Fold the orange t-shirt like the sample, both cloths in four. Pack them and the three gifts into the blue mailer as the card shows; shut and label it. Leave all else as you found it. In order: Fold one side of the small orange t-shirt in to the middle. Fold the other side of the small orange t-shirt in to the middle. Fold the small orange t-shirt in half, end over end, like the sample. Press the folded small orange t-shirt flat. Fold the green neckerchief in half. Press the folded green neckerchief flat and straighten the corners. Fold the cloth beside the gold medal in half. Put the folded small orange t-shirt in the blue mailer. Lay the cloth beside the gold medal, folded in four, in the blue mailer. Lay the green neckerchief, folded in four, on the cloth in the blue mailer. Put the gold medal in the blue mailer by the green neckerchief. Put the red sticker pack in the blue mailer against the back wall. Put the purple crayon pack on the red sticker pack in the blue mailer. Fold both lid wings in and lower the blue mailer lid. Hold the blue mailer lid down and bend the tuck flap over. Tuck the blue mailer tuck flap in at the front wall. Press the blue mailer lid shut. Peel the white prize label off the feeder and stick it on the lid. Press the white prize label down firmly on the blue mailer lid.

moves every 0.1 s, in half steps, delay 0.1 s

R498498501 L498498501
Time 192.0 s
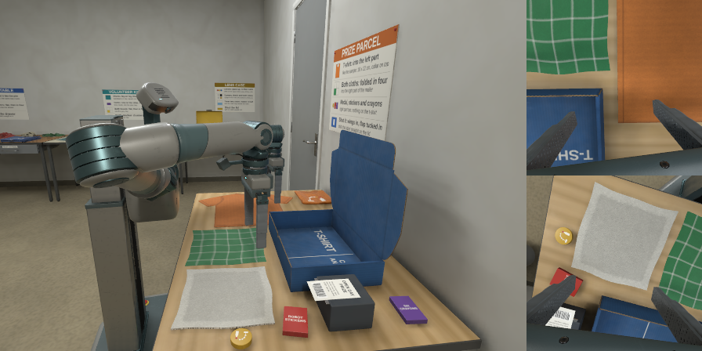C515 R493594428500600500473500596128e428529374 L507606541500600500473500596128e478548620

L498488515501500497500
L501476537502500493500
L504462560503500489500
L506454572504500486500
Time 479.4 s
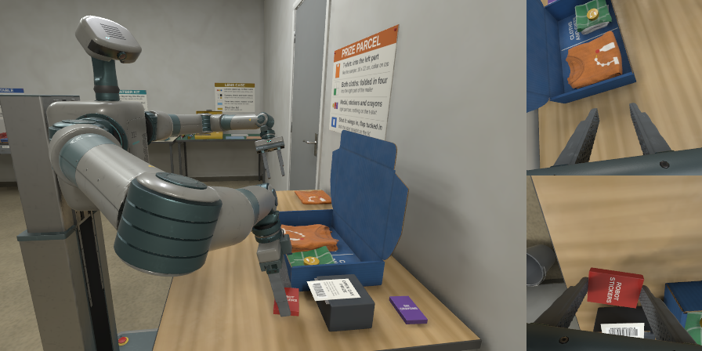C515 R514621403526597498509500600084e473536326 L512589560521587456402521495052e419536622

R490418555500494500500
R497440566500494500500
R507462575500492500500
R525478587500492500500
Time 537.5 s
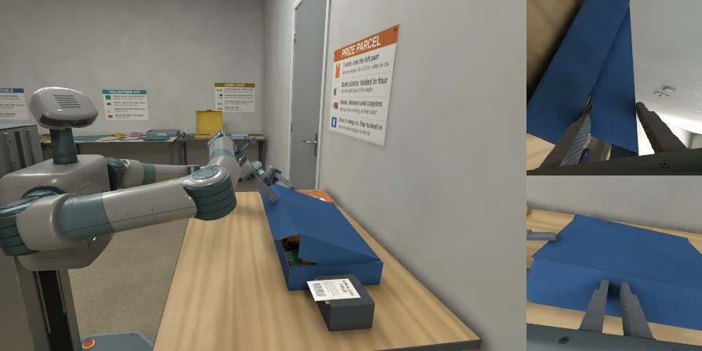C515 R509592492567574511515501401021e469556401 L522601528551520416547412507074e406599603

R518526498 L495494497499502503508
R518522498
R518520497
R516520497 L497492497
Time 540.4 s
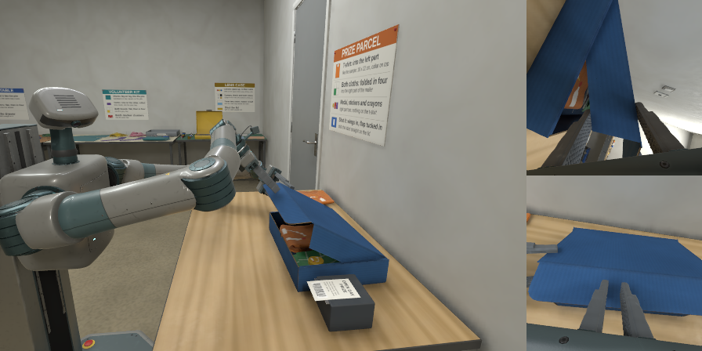C515 R510581492566574510515500401021e468549402 L522600528550520416548412507071e406599603

hold
R495498497 L495498497 B501500500
R491498497 L491498497 B503500500
R486498496 L486498496 B506500500
R482498495 L482498495 B508500500
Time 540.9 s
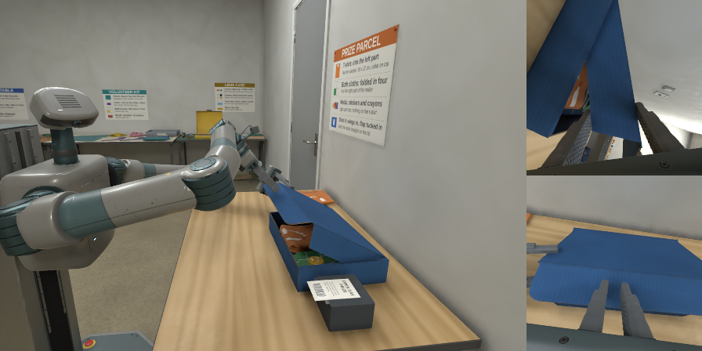C515 R510581492567574510515500401021e469549402 L522600528550520416548412507071e406599604

R477498495 L477498495 B510500500
R473498494 L473498494 B511500500
R469498495 L471498494 B513500500
R465498494 L467498494 B514500500
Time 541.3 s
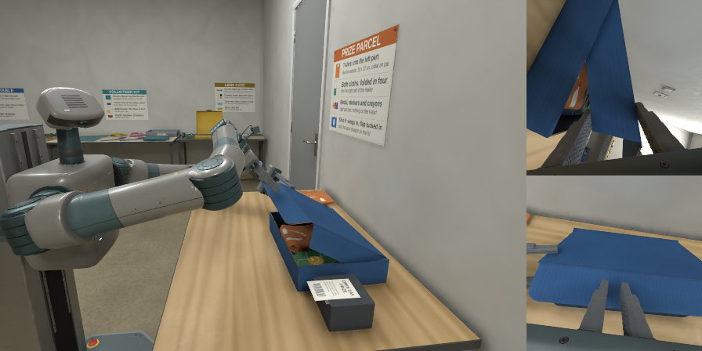C515 R511581492567574510515500401021e473549402 L523600528550520416548412507071e408599607

R462498493 L464498492 B515500500
R462498491 L462500491 B516500500
R460498492 L460498492 B516500500
R462498493 L462498491 B516500500
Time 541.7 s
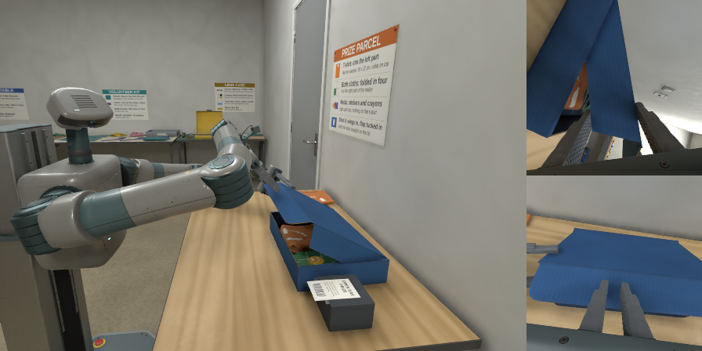C515 R511581492567574510515500401021e480548403 L523600528550520416548412507071e409599611

R462498493 L462498493 B516500500
R462498493 L462498493 B515500500
R464500492 L467498494 B513500500
R467498494 L469498493 B512500500
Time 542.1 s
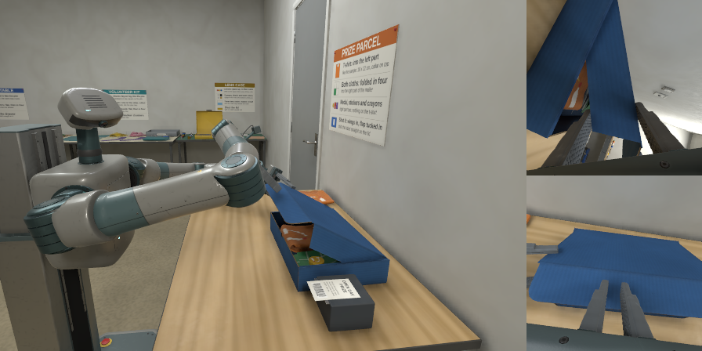C515 R511581492567574510515500401021e486548404 L524600529550520416548412507071e410598614

R471498494 L470498492 B511500500
R477498495 L475498493 B509500500
R482498495 L482498495 B506500500
R486498496 L486498496 B504500500
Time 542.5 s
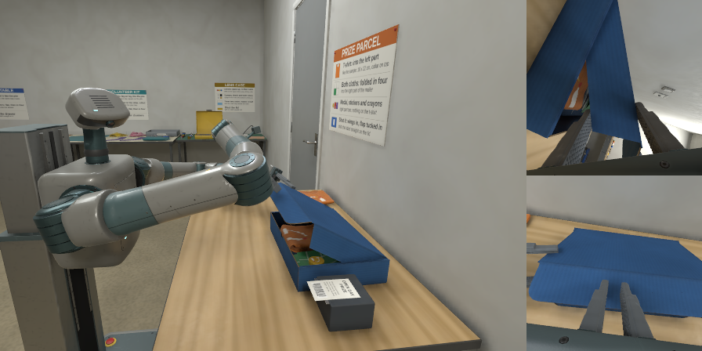C515 R511581492567574510515500401021e490547405 L523600528550520416548412507071e411597616

R491498497 L491498497
hold
hold
hold
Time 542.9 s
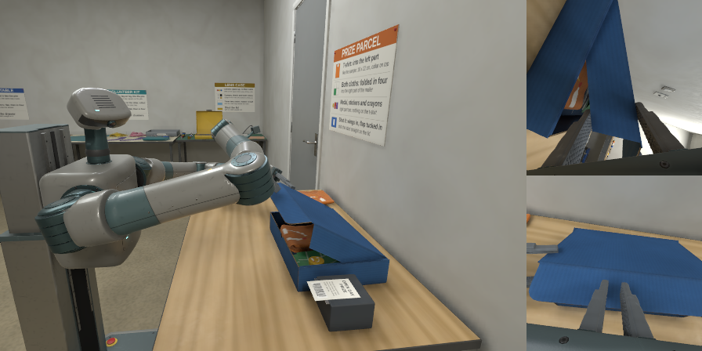C515 R511581492567574510515500401021e490547405 L523600528550520416548412507071e411597617

hold
R501508489500498500500e499494484 L499498498500500500506
R504518480500496500500e496484466
R506524471500494500500e493476452
R506526471501494502500e491474452 L499498498500500500518
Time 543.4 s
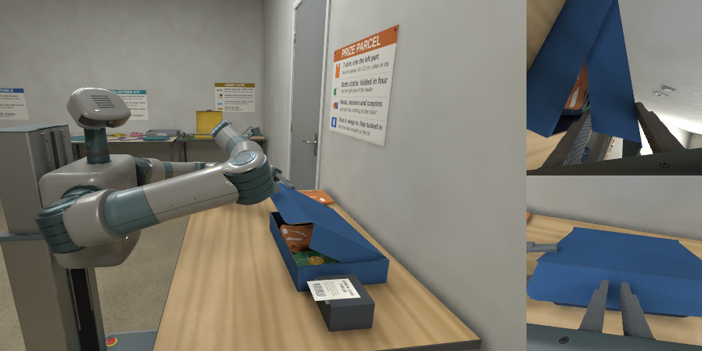C515 R511583490566574511516500401021e489545401 L523600528550520416548412507071e411597617

R504518478e494482466
hold
hold
hold
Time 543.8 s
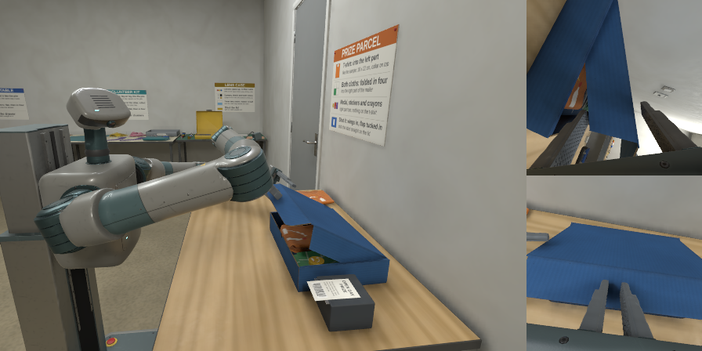C515 R512586487566574512518500402020e488542397 L523600528550520416548412507089e411597617

hold
L496496499
L486492515
L475488535
L469486547
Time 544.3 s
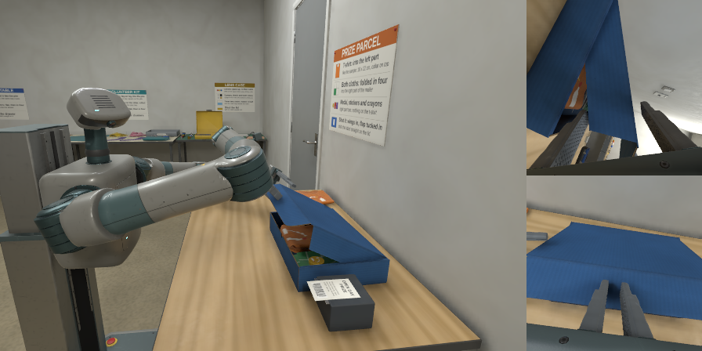C515 R512586487566575512518500402020e488542397 L522600530550520416548412507089e409597618

L467486550
L477488534
hold
hold
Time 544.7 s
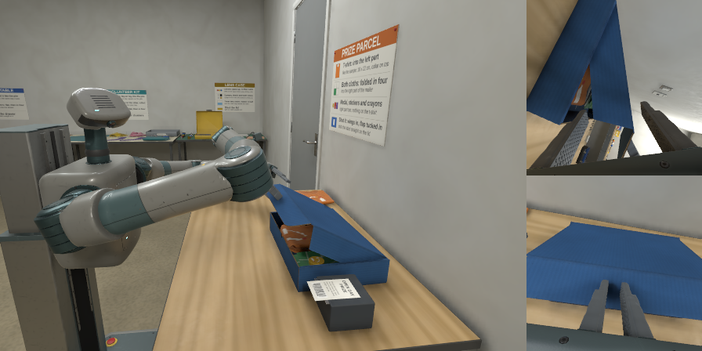C515 R512586487566574512518500402021e488542397 L517598538550520416548412507089e403596620

L497498499
hold
hold
R493510498 L505486511510502499500
R489522497 L511474522520502496500
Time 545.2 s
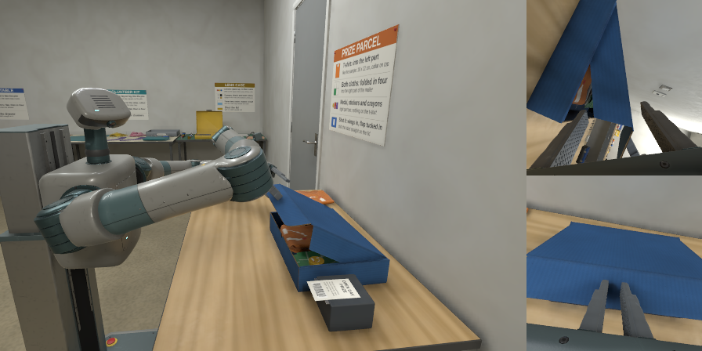C515 R512587487566574512518500402021e489542397 L517598538549521416548412506089e403595620

R486532496 L518462530530504495500
R486534496 L520460529534504496497
R486534496 L523458528536504495500
R486538496 L527460525536504495500
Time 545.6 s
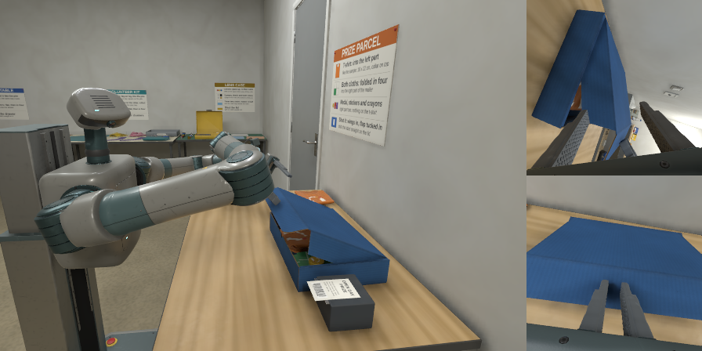C515 R510592487566574512518500402021e490545397 L521592543548534419545411489086e408588619

R484542497 L531466524538504494500
R484544495 L532470521540504494500
R484546495 L534482516542506493500
R486548494 L537490511542506493500
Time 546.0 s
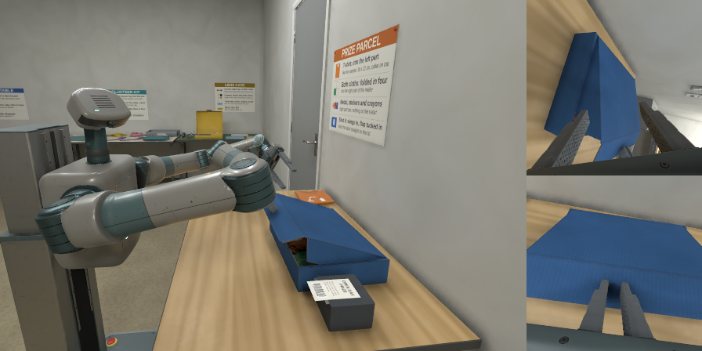C515 R507600486566574512518500402021e491550398 L526587548547550427541415468086e416580617

R488548495 L540500502544506493500
R489550497 L546504492544506493497
R491548497 L550504478546506492500
R491546497e504526507 L556504466546504492500
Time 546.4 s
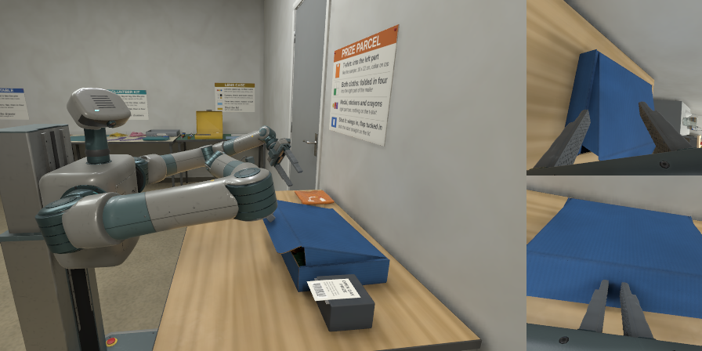C515 R506608486566574512518500402021e492555399 L534588547547565440536424446083e427574611

R492546496 L560506450548504491500
R492544496 L563506440548506491500
R495544497 L565506434548506491500
R495542497 L568506429548506491500
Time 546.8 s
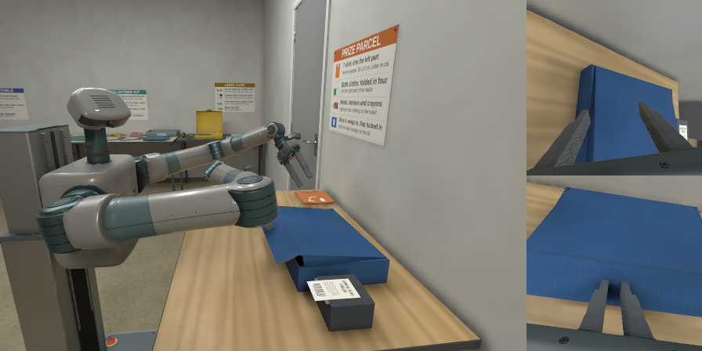C515 R505616486566574512518500402021e493560400 L545589538548577458531441426083e440566601

R497528497 L570506428548506491500
R497514497 L569506426548506491497
L569506432546506492500
R497500499 L568508437543504491500
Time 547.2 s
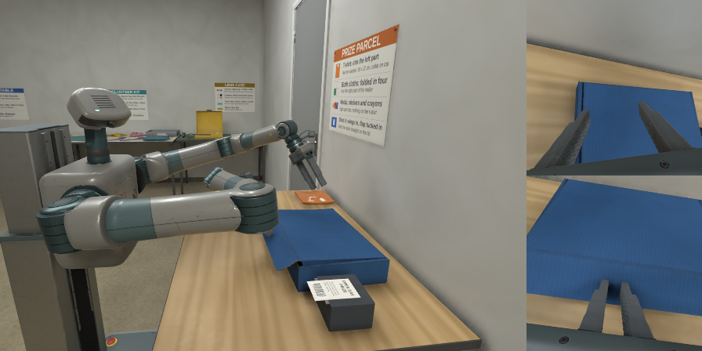C515 R505620486566574512518500402021e493562400 L557591526550584479525462411080e454559584

L568512441537504492500
L566518444529504493500
L565526446525504494500
L564534449522502495500
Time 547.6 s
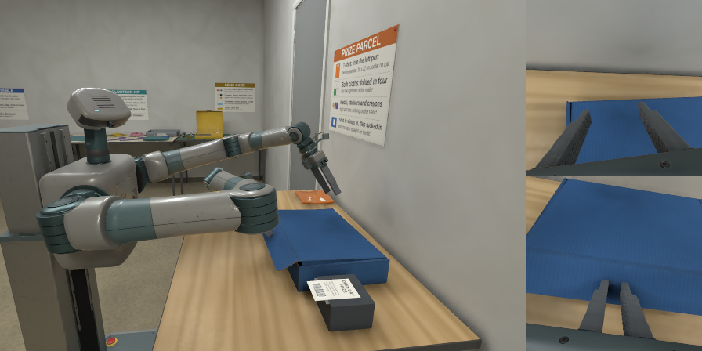C515 R505620486566574512518500402021e493563400 L570595516553585495521481404080e464556567

L562542449522502495500
L560548450520502496500
L558550452519502494500
L557552455519502494500
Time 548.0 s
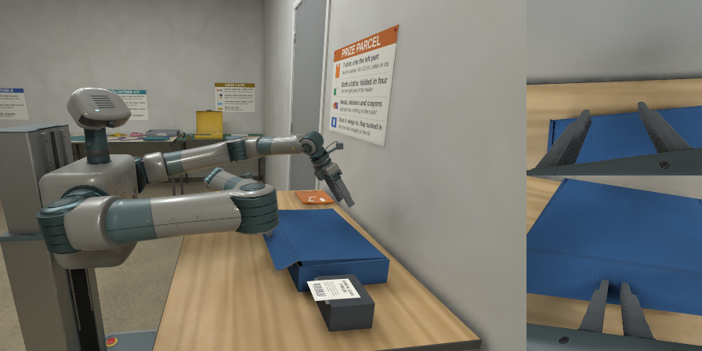C515 R505620486566575512518500402021e493563400 L580602509554584503520490403080e471558551

L556550457517502495500
L551546461516502497500
L533530473511502496500
L514516485
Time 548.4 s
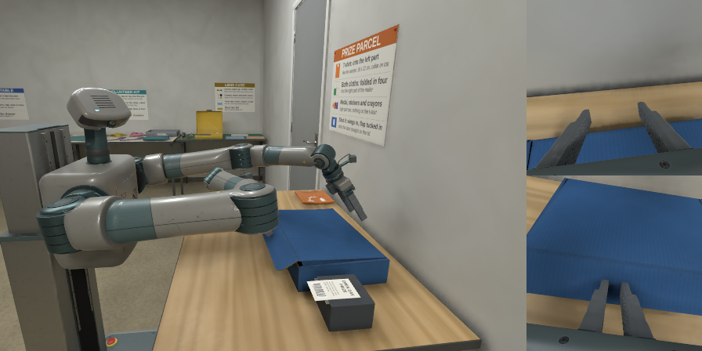C515 R505620485566575512518500402020e493562400 L589610501556582510519500402080e476562534

hold
hold
hold
hold
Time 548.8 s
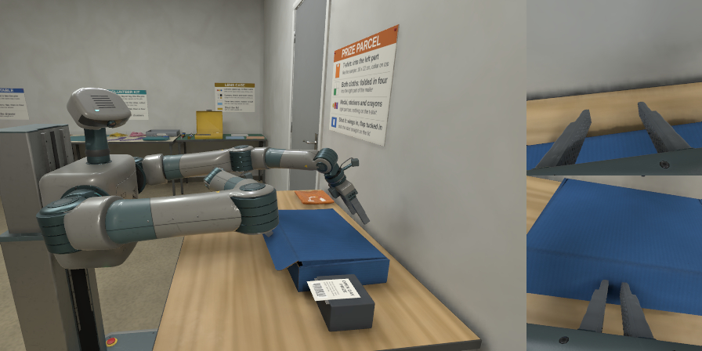C515 R505620485566574512518500402021e493563400 L589611501557582511518500402080e476562534

R496504499 L493518498
R496508499 L489536499
R491512499 L489550499
R491514499 L489548499
R489516499 L489540499
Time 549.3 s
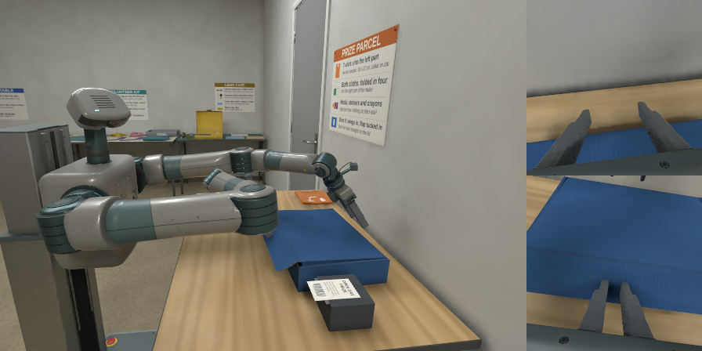C515 R504622485566574512518500402021e493564400 L588618501557582511519500402080e476566536

R489516499 L489528499
R491512499
hold
L496500499
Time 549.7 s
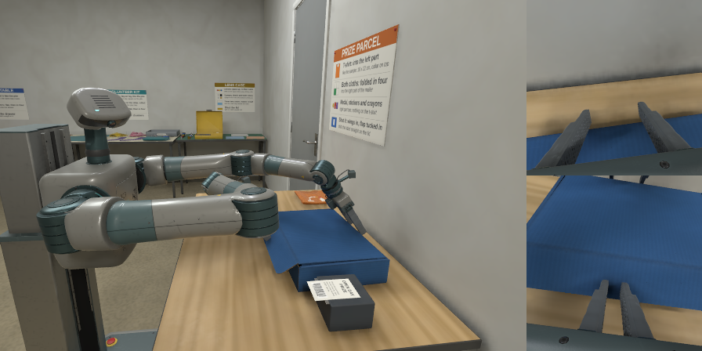C515 R503624485566574512518500402021e493566401 L587622501557582511519500402080e476568538

hold
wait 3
R502508499
R504516501
R509520501
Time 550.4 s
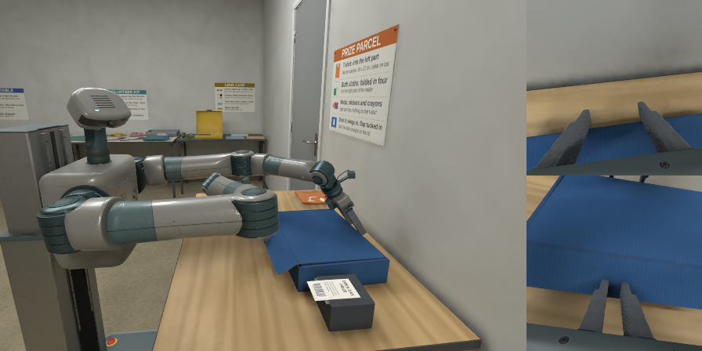C515 R503625485566574512518500402021e494566401 L587622501557582511519500402080e476568538

R511516503
R511514503
R513510502
R516508503
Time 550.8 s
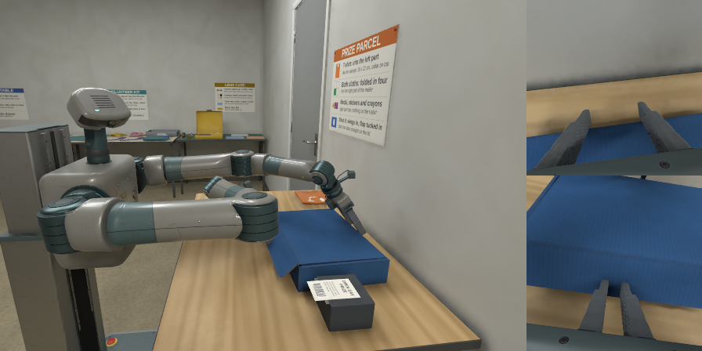C515 R504628485566574512518500402021e494568400 L587622501557582511519500402080e476568538

R518506503e500502494
R518504503e500500494
R520500502e499496496
R520496502499500498500
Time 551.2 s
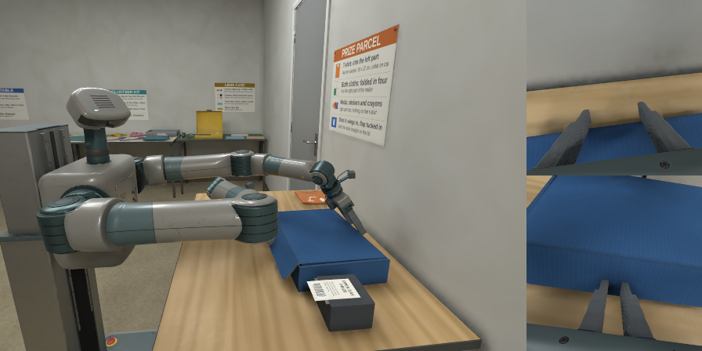C515 R506629486565575513519500402021e494568400 L588622501557581511519500402080e476568537

R522492504
R520486502
R517484501
R513486500
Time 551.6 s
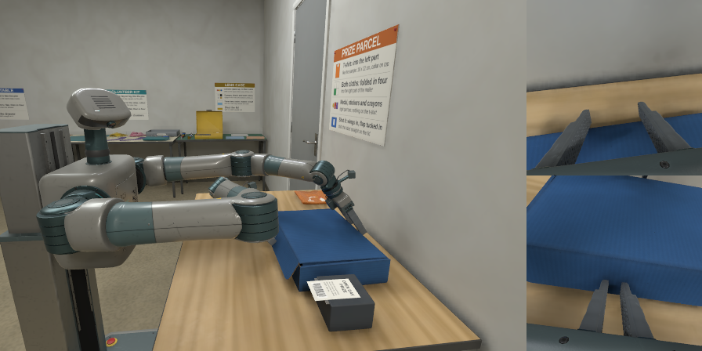C515 R508628486565575512519500402021e494567400 L588621501557581511519500402080e476568538

R511490501
hold
hold
hold
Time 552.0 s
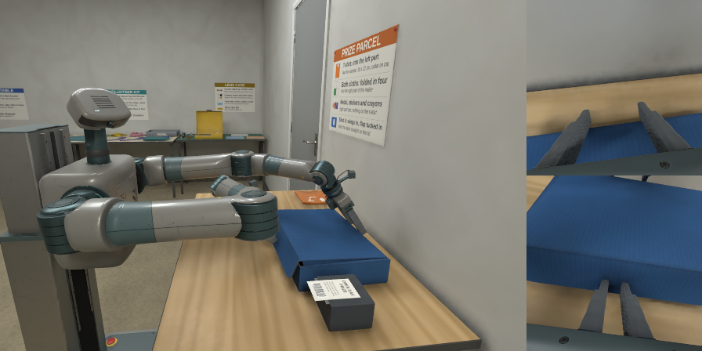C515 R509627486565575512519500402021e494567399 L588621501557581511519500402080e476568538

R511498501
R513498502
R515494502
R517486501
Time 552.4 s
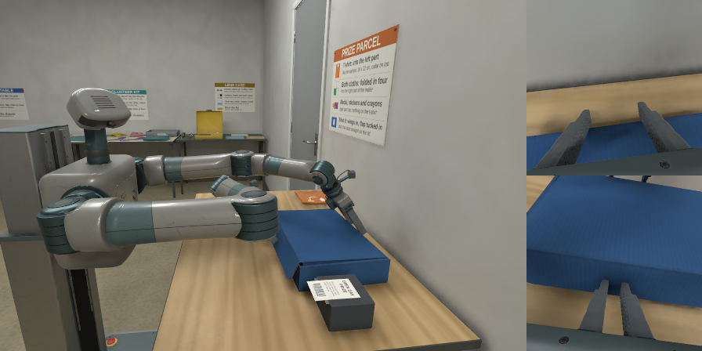C515 R509627487565575512519500402021e494567399 L588621501557581511519500402080e476568538

R517478501
R515474502
R515468502
R515464502
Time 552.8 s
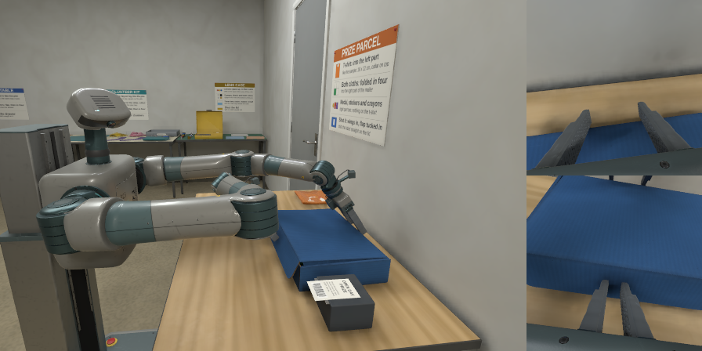C515 R510623487565575512519500402021e493565399 L588621501558581511519500402080e476568538

R515472500
hold
hold
hold
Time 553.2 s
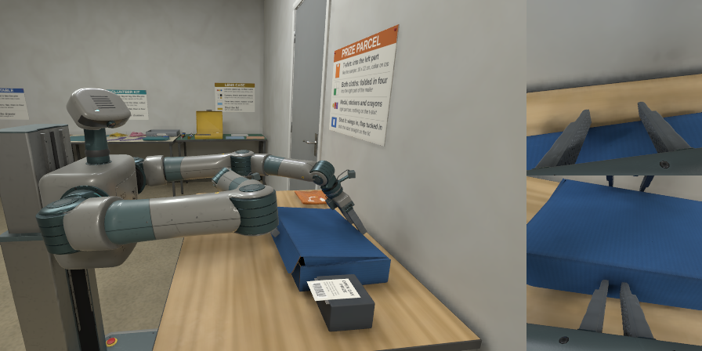C515 R510621487565575512519500402021e493563399 L588621501558581511519500402080e476568537

hold
R517496501
R523496501
R526492502
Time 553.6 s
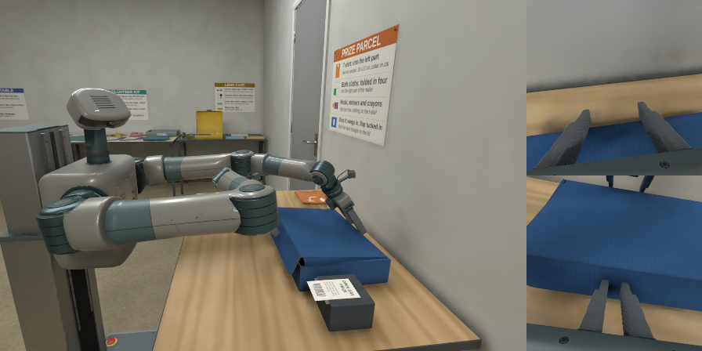C515 R511621487565575513519500402021e493563399 L588621502558581511519500402080e476568538

R523484501
R523474501
R521468502
R523464501
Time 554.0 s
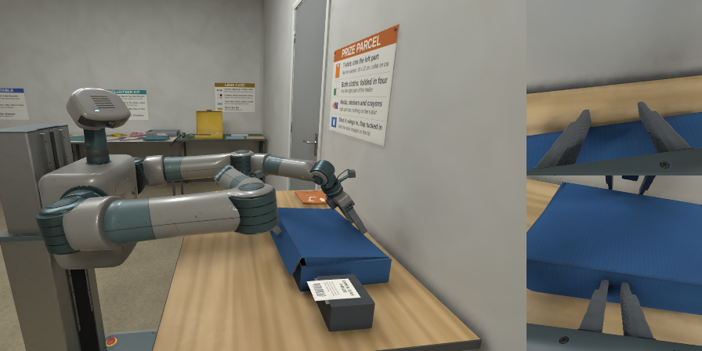C515 R512618487564576512519500402021e493561398 L588621502558581511519500402080e476568537

R524462503
R526462502e496476495
R526462502
R526466502
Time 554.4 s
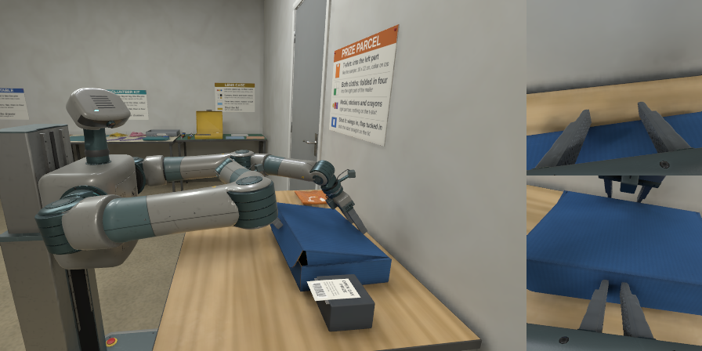C515 R513612487564575512519500402021e492557398 L589621502558581511519500402080e476568537

R526470502
R523480501
hold
hold
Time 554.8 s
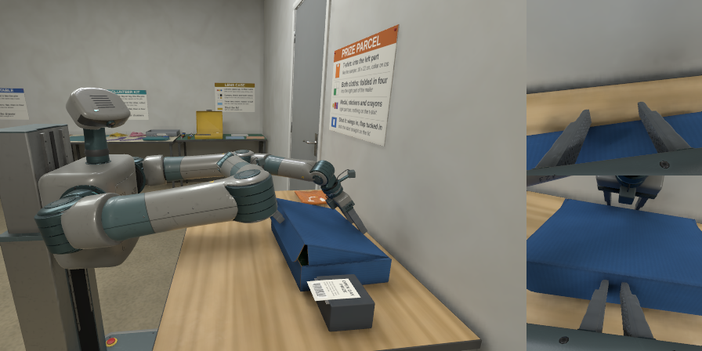C515 R514607488565575512519500402021e492554398 L589621502558580511519500402080e476568537

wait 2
R520498502
R521496502
R523492501
R524490503
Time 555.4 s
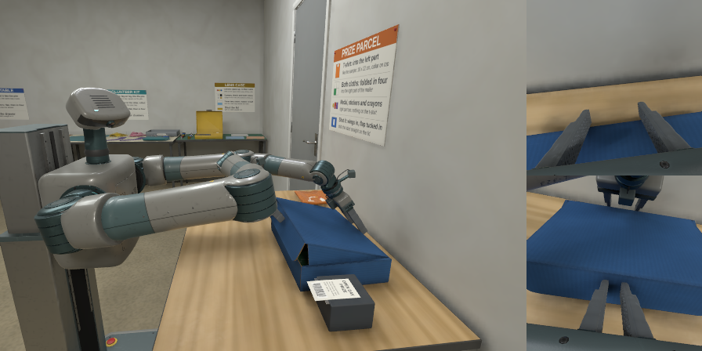C515 R515607488565575512519500402021e492554398 L589621502558580511519500402080e476568537

R526492502
R526494502
R526498502
R528500502
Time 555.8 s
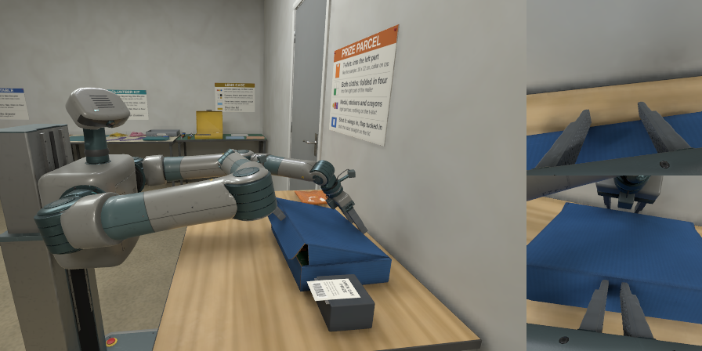C515 R515605488565575512519500402021e491553398 L589621502559580511519500402080e476568537

R528504502
hold
hold
hold
R519504500
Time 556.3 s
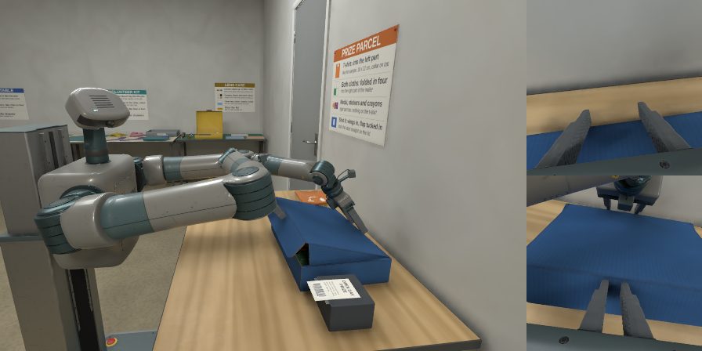C515 R516605488565575513519500402021e491553397 L589621502559580511519500402080e476568537

R512504498
R506502498
R499502496
R495498497
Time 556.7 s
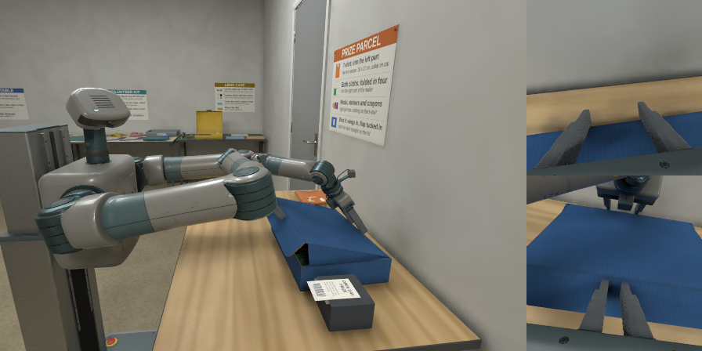C515 R515605488565575513519500402021e492553397 L588621502558581511519500402080e476568538

R491496497
R484488495
R477480495
R469466493
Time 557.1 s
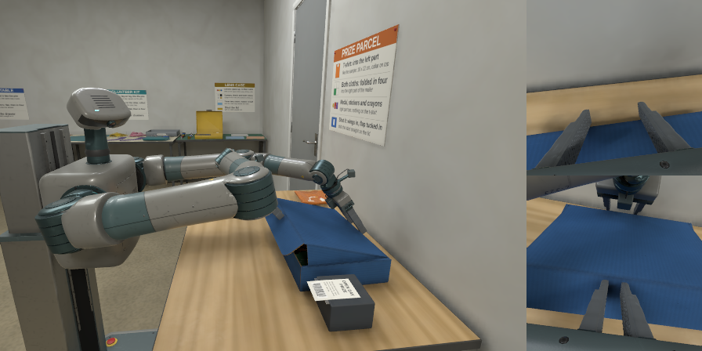C515 R512603487566574512519500402021e491552397 L588621501557581511519500402080e476568538

R464458492
R471466494
R482480497
hold
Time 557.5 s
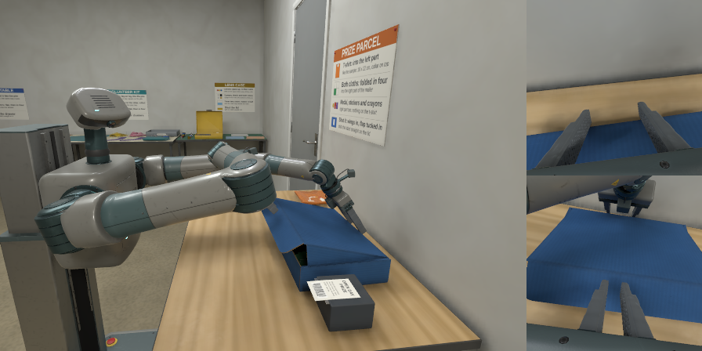C515 R508598486566574513519500402021e490548398 L588621501557581511519500402079e476568538

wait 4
R500500500
hold
hold
hold
R499498496494492500504
R500496492487484498510
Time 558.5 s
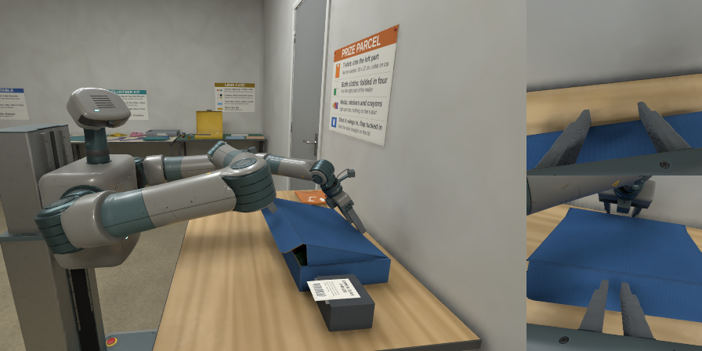C515 R508598486566574512521498402031e490548398 L587621501557581511519500402079e476568538

R500494487482478497500
R500494487479474498506e493480479
R500494485477472499500
R500494485476470497507
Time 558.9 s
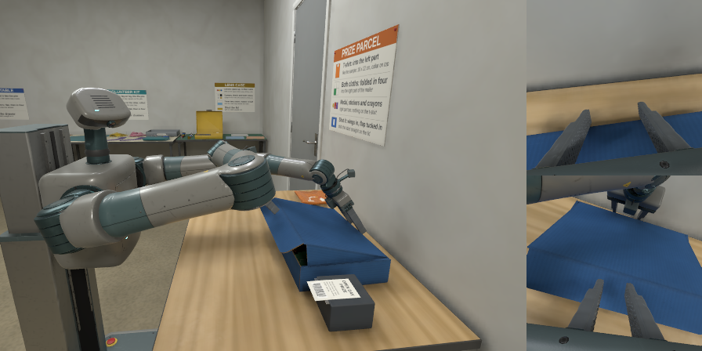C515 R509597484565575513535486407044e489545395 L587621501557581511519500402079e476568538

R499494484476468497500
R499494484474468498507
R499494484472466498500
R498494482472466498508
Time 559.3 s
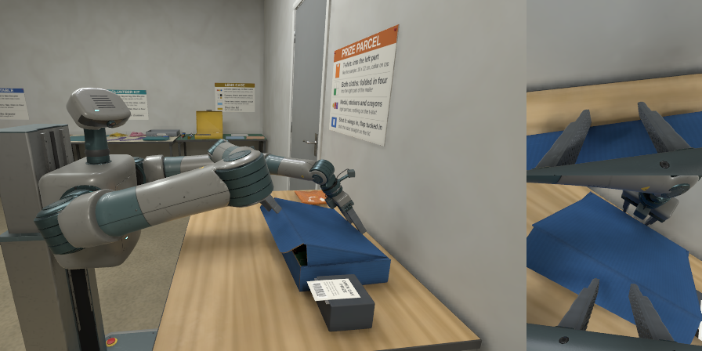C515 R509597481563576514552472419058e488542391 L587621501557581511519500402079e476568538

R500494481472464496500
R500492481472464496508
R500492481470464497500
R500492481470464497507
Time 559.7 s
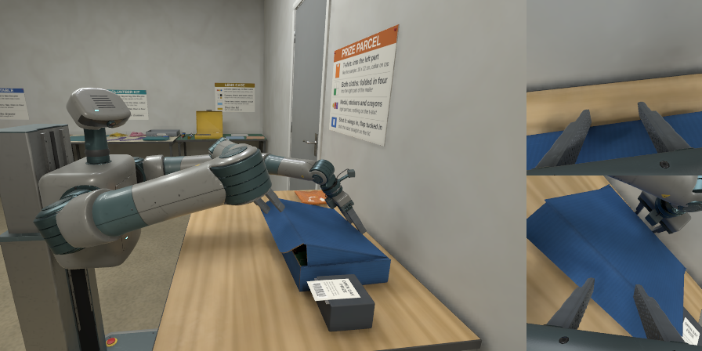C515 R509596478562577514565460435067e487540387 L587621501557581511519500402079e476568538

R500494481470464497500
R500494481472464496507
R500494481472464498500
R500494481472464498507
